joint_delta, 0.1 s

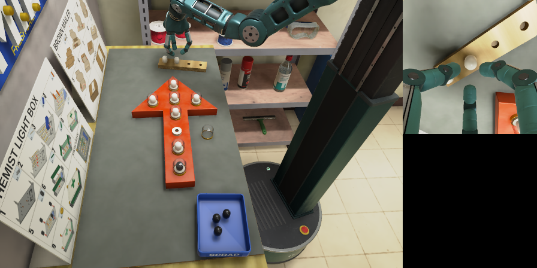R joints 49 34 66 -26 -69 -139, 401 -435 87, 0 0 -100, -4 100 0, 29, tips 0 -23 152, 20 12 153, -20 11 153. Torso joints 816. Base. Camera 679 545 751, -26 -60 -76, -94 33 6

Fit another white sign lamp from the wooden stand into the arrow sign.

R499498482496518510501t500500500i500500500m500500500 B500500500
